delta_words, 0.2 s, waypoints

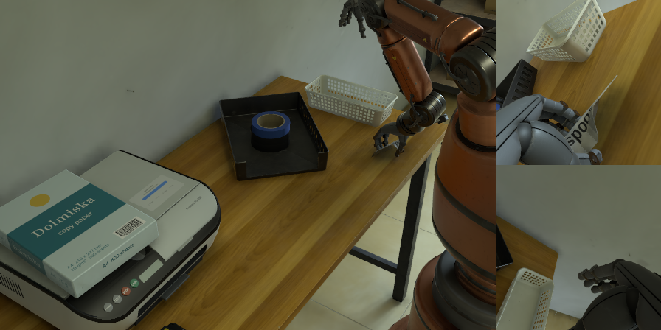R 274 669 1587, 0 100 0, -47 0 88, 81, tips 13 -10 103, 18 89 104, 3 90 105, -11 90 102. L 374 945 1377, 0 100 0, 57 0 -82, 34, tips 13 -21 104, 17 -66 105, 4 -70 105, -10 -69 102. Camera 962, -2 58 81, 100 3 0

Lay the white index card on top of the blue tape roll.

R right 0 L up 1 away 1 close 15t500491498i500508499m500506499r500501500
